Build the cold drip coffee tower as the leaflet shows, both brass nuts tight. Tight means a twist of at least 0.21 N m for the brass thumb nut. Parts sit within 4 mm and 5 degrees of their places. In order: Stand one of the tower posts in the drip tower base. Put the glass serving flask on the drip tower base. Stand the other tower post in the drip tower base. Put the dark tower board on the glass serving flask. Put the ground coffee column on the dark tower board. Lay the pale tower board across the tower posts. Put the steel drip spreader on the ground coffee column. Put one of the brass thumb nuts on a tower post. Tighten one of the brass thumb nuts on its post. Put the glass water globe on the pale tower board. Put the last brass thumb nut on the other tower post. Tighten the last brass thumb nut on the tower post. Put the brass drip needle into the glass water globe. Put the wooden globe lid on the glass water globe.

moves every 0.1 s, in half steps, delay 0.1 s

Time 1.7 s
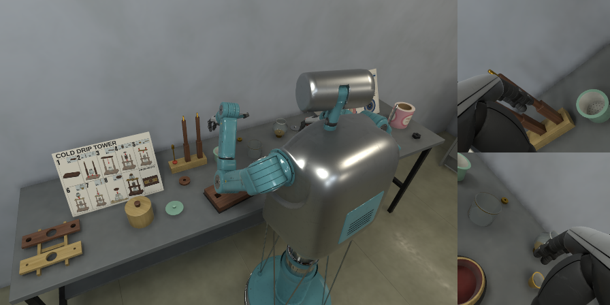C541 R607722540501600498447502585096t515488623i521606624m504606625e679706495 L494705517500600500553500415096t515512623i521394624m504394625e503708447

B525519456
B526519454
B519515466
B509507484
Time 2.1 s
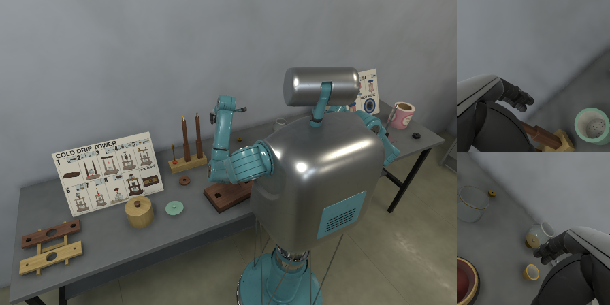C541 R609722542501600498458502591096t515488623i521606624m504606625e676706488 L494705534500600500542500409096t515512623i521394624m504394625e495708462

hold
hold
hold
hold
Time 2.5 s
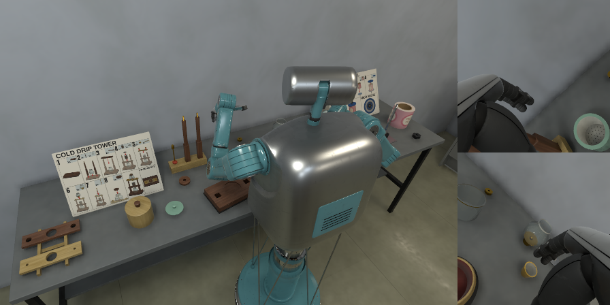C541 R610722542500600498458502591096t515488623i521606624m504606625e676706488 L495705534500600500542500409096t515512623i521394624m504394625e495708463

hold
hold
L481508476501500496500t500498501i500502501m500503500e470510473
L460518452504500490500t500492501i500508501m500508500e440518444
